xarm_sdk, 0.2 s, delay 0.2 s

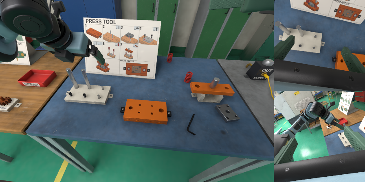R 430 -102 422, 3 99 -12, 98 -5 -18, 110. L 546 232 232, 57 -2 -82, -4 -100 0, 110. Base. Head 7 46. Camera 196 10 457, 69 8 -72, 12 -99 0
right.set_servo_cartesian([429.6, -102.5, 421.7, -123.5, -77.3, 31.0])
right.set_gripper_position(850)
left.set_servo_cartesian([545.8, 231.7, 232.2, 179.9, -34.6, -2.2])
left.set_gripper_position(850)
base.move(0.0, 0.0, 0.0)
head.move(6.9, 45.7)

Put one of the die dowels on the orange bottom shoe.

right.set_servo_cartesian([444.4, -147.9, 390.9, -136.1, -67.5, 27.3])
left.set_servo_cartesian([552.3, 231.7, 158.9, 179.9, -34.5, -2.2])
left.set_gripper_position(564)
base.move(-0.2, 0.1, 0.0)
head.move(6.7, 45.7)
